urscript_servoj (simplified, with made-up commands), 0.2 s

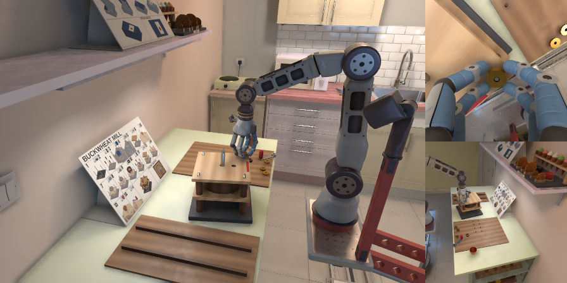R joints 3 -1 118 0 63 123, 688 -19 196, 0 0 -100, -58 -82 0, 20, tips 18 -18 147, 18 18 147, -18 18 146, -18 -17 147. Torso joints 338. Base. Camera 552 1035 746, 22 -88 -43, -97 -25 1
servoj([0.0464, -0.0208, 2.0625, -0.0034, 1.1042, 2.1398])
rq_move(215)
set_thumb([0.018, -0.018, 0.147])
set_index([0.018, 0.018, 0.147])
set_middle([-0.018, 0.018, 0.146])
set_ring([-0.018, -0.017, 0.147])
set_torso([0.338])
set_base([0.000, 0.000, 0.0000])

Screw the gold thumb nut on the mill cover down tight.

servoj([0.0452, -0.0212, 2.0634, -0.0055, 1.1016, 1.5835])
rq_move(216)
set_index([0.018, 0.018, 0.146])
set_ring([-0.018, -0.018, 0.146])
set_base([0.000, 0.000, 0.0001])
